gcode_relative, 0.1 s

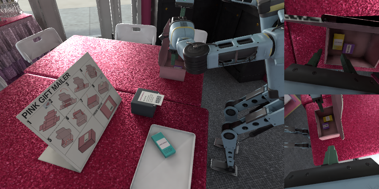R 563 -204 255, -5 50 -87, 99 11 0, 0. L 507 97 121, -1 -1 -100, 0 -100 1, 60. Base. Camera 299 1027 669, 31 -69 -66, -91 -40 -1

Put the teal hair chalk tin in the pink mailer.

T2 G91 G1 X-11.4 Y26.3 Z0.5 A0.1 B-0.2 C-2.2 S59.9
